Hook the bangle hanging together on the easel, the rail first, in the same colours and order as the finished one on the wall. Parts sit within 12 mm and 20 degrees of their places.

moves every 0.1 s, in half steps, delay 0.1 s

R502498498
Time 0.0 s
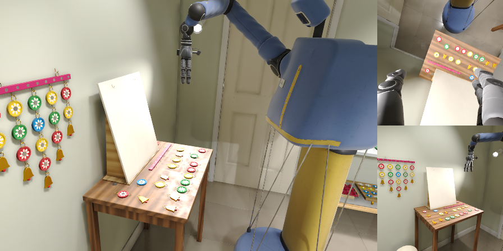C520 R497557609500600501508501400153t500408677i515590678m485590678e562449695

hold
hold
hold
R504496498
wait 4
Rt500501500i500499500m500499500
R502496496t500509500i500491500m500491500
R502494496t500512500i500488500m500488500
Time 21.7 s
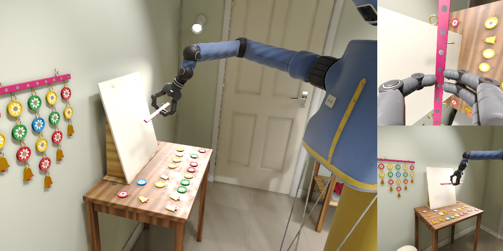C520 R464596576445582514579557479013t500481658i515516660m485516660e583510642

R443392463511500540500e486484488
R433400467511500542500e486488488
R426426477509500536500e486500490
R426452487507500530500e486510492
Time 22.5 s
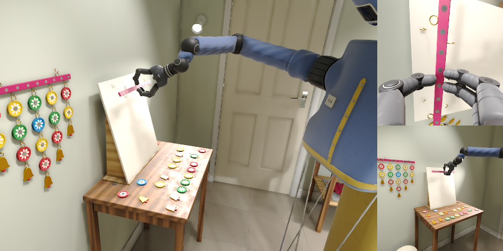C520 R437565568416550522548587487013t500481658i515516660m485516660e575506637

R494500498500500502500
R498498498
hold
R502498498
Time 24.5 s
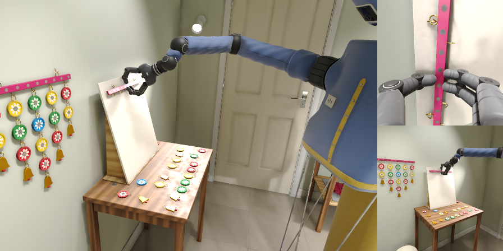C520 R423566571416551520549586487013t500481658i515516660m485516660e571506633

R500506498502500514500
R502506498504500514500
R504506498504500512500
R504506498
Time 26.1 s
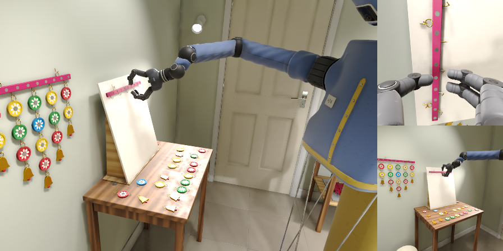C520 R431568568412542521539591485033t500471659i515526660m485526660e575511638

R533538437460522479500
R527554428454528475500t500498500i500502500
R521566422451532473500t500500499e427496437
R515572420453534471500
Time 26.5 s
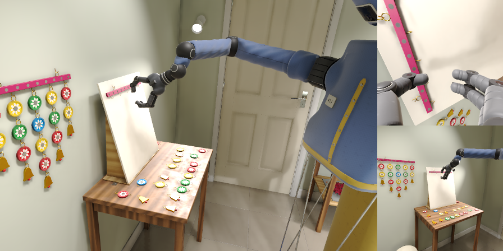C520 R437578555422560518546575453047t500464660i515534660m485534660e566510630

R508576420457536471500t500500499
R506582420459538471500t500500499
R502584420461542471500e431530425
R498586420463544471500e432514417
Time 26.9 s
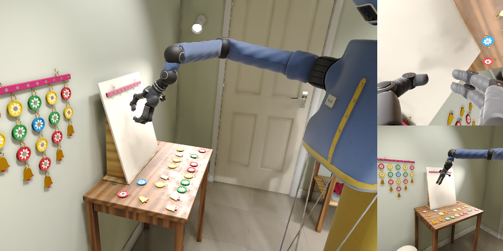C520 R439596538440579515541545421047t500464659i515534660m485534660e551512616

R494590420465544471500e436512415
R494592420469544471500e440524415
R493598422471546471500e436524401
R491602424475548470500e442538401
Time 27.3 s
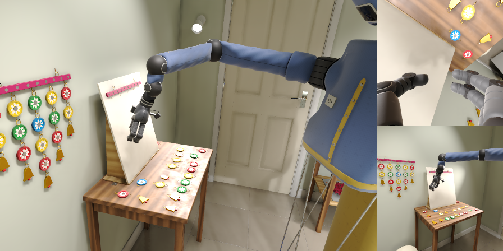C520 R438617521463593509517517403047t500464659i515534660m485534660e536515597

R489604424479548470500e444562395
R489606426481546470500
R489606432485542472500e454562387
R491600444490538476500e462536387
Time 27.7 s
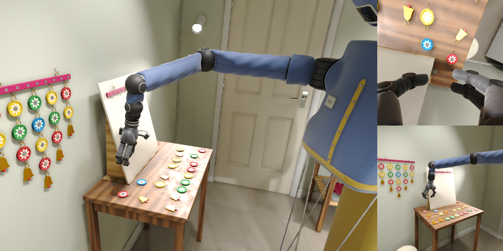C520 R436641505487599503483501401047t500464659i515534660m485534660e524526575

R493584454494528482500e474534400
R495568466496518490500e481546426
R498556480498510496500
R500546488
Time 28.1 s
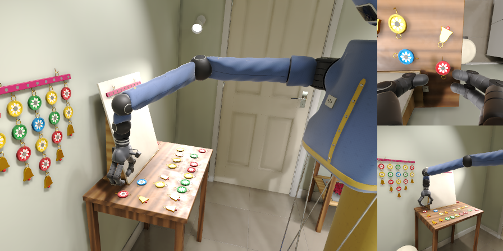C520 R434659496500600500465500406047t500464659i515534660m485534660e518534555

R502530492
R502514494
R502504496
R502502498
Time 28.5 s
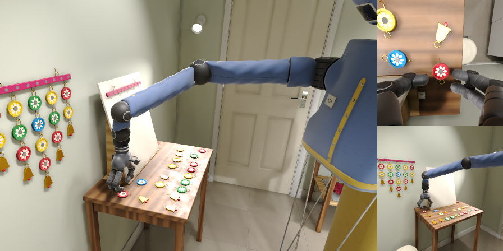C520 R434666495500600500464500407047t500464659i515534660m485534660e518539552

hold
hold
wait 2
R502506500t500498502i500503503m500503503
R502518500500502500500
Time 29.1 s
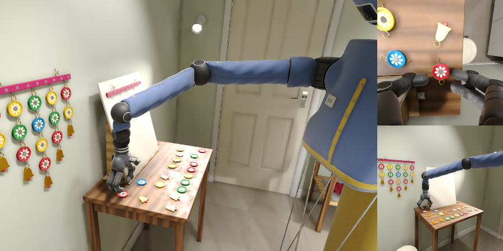C520 R434666495500600500465500406047t500464659i515534660m485534660e518540552

R502530498i500502502m500502502
R500534498
R502532498
R502524498t500502498i500498497m500498497
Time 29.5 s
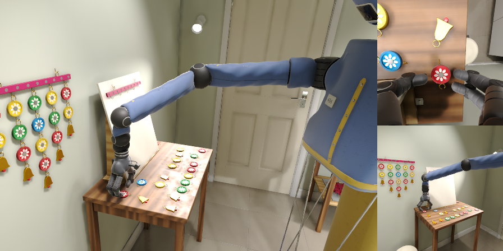C520 R433672495500600500464500407052t500463660i515537663m485536663e518544550

R504514498t500503499i500498500m500498500
R502506498t500501499i500498498m500498498
Rt500502499i500499500m500499500
Rt500504498i500497499m500497499
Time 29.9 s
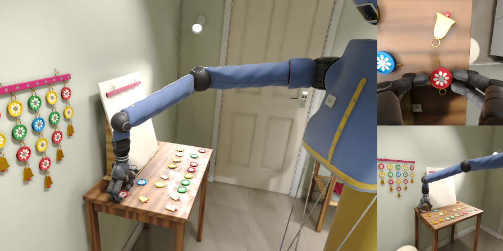C520 R433677495500600500464500407048t500465659i515535662m485535662e518547549

Rt500507498i500495499m500495499
Rt500512496i500490496m500490496
Rt500515494i500486494m500487494
Rt500512495i500488495m500488495
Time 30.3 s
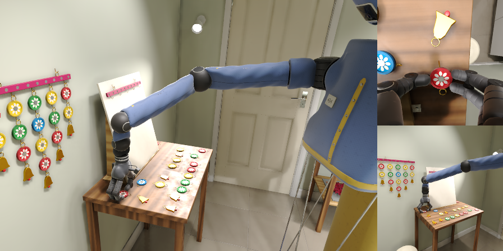C520 R433677495500600500464500407040t500469657i515531660m485531660e518547549

Rt500513495
hold
Ri500489496
Rt500512495m500489496
hold
R504498500
R504486500
R504470500i500490496m500490496
